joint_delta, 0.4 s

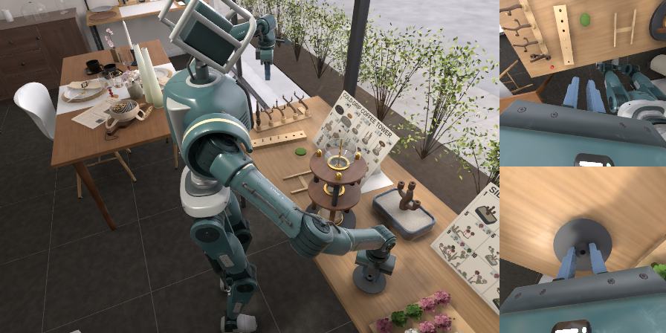R joints 58 44 -93 63 -100 57 -36, 492 -352 31, 1 0 -100, 85 -53 0, 25. L joints 107 95 -81 132 -73 110 29, 268 373 430, 0 0 -100, -19 -98 0, 16. Torso joints 495. Base. Camera 98 -899 1053, 4 75 -66, 99 -11 -7

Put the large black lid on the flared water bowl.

R582558488647493579583492 L500500500500499500499500 B500500500
